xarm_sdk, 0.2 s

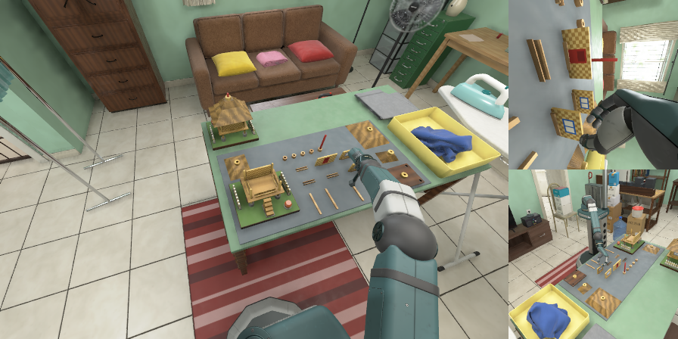R 609 622 86, 71 6 -70, -4 100 5, 23, tips 15 28 124, 21 66 125, 4 66 125. Base. Head 72 54. Camera -37 242 803, 18 55 -81, 95 -32 0
arm.set_servo_cartesian([609.0, 622.5, 86.4, 175.9, 45.3, 179.1])
arm.set_gripper_position(203)
arm.move_thumb(14.9, 27.7, 124.2)
arm.move_index(20.9, 65.5, 125.2)
arm.move_middle(4.5, 65.9, 125.4)
base.move(0.0, 0.0, 0.0)
head.move(71.5, 54.4)

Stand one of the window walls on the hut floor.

arm.set_servo_cartesian([608.9, 622.6, 78.3, 175.8, 45.3, 179.1])
arm.move_thumb(14.6, 27.4, 124.8)
arm.move_middle(4.5, 65.5, 124.8)
